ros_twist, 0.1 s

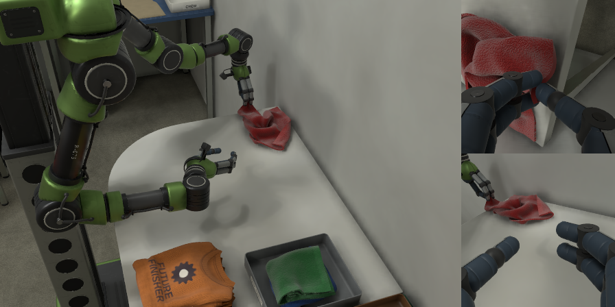R 395 -29 161, 79 57 -24, 59 -81 0, 35, tips 0 -27 145, 12 25 147, -12 25 147. L 609 373 45, 4 -61 -79, -4 79 -61, 0, tips 0 4 145, 12 -5 146, -12 -5 147. Base. Camera 62 -1128 1152, 23 72 -65, 95 -30 0

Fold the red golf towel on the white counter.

right_twist: {linear: {x: 0.000, y: 0.000, z: 0.000}, angular: {x: 0.00, y: 0.00, z: 0.00}}
right_gripper: {position: 0.035}
right_thumb: {thumb_x: 0.000, thumb_y: 0.000, thumb_z: 0.000}
right_index: {index_x: 0.000, index_y: 0.000, index_z: 0.000}
right_middle: {middle_x: 0.000, middle_y: 0.000, middle_z: 0.000}
left_twist: {linear: {x: -0.013, y: -0.043, z: 0.064}, angular: {x: -0.08, y: -0.09, z: 0.30}}
left_gripper: {position: 0.000}
left_thumb: {thumb_x: 0.000, thumb_y: 0.000, thumb_z: 0.000}
left_index: {index_x: 0.000, index_y: 0.000, index_z: 0.000}
left_middle: {middle_x: 0.000, middle_y: 0.000, middle_z: 0.000}
cmd_vel: {linear: {x: 0.000, y: 0.000}, angular: {z: 0.00}}
